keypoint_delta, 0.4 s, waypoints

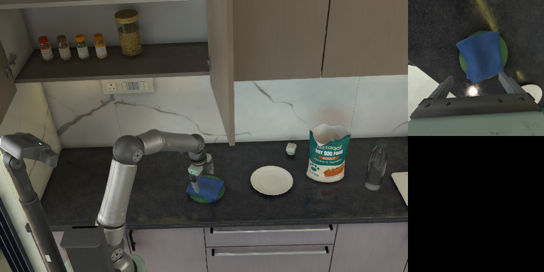R -73 1352 1432, 11 99 8, 54 -13 83, 106. Camera 1452, -3 61 79, 100 5 0

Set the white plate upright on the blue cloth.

R506506482563501564538469485
